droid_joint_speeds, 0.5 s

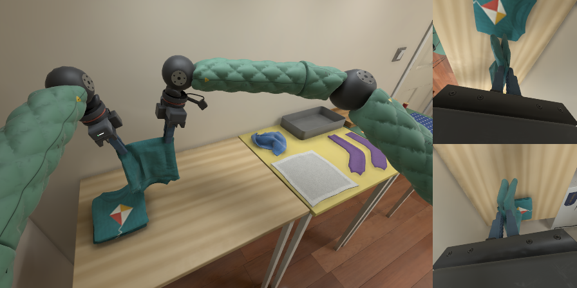R joints 118 13 -100 72 -63 79 -18, 885 124 1092, 13 24 -96, -96 25 -7, 9. L joints 120 37 -109 71 -54 89 -73, 919 255 1094, 0 -28 -96, 96 -25 8, 8. Torso joints 449. Base. Camera 384 352 1464, 61 -52 -60, -65 -76 1

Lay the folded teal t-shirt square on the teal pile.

[-0.06, -0.21, 0.00, -0.35, -0.03, 0.03, -0.13, 0.92, -0.08, -0.06, 0.03, -0.29, -0.04, 0.05, -0.21, 0.95, 0.000, 0.000, 0.000, 0.000]
